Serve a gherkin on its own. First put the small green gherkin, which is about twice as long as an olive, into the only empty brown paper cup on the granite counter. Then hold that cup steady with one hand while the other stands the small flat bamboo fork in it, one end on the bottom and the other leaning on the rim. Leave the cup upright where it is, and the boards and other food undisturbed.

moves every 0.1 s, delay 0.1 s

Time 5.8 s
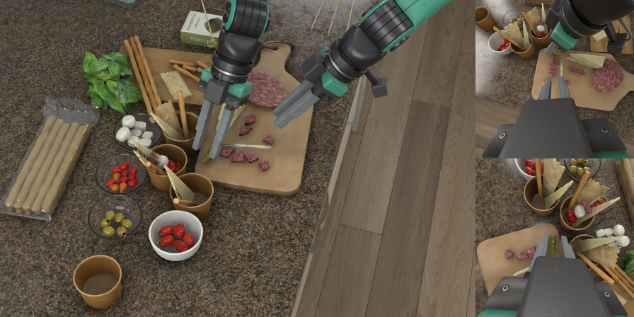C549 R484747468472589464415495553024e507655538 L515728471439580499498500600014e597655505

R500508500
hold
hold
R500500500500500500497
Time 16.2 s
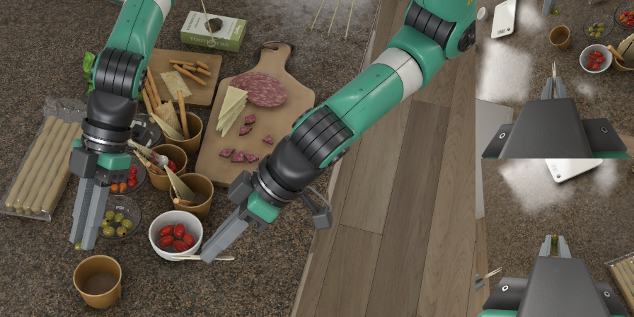C549 R441722403475578443423520560014e468660496 L486721399441579482511529595006e566655448

R506528501508510496500
R508539502511513494500
R507546500514514494500
R505547499516513495500
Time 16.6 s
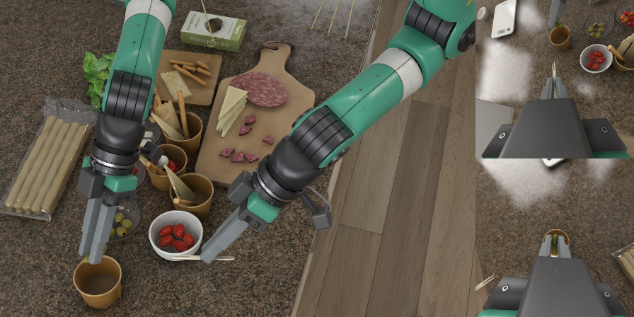C549 R444735403473586457433516573014e467660486 L486721399441579482511529595006e566655448

R501541498515510497500
R498534498513506498500
R497526499509503499500
R497518499506502499500
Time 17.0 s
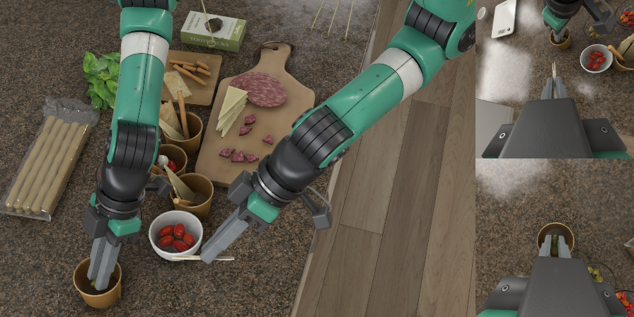C549 R443748402472592474441505580014e465656468 L486721398441579482511529595006e566655448

R499511500
R499506500502501500510
R500503500501500500507
R500501500
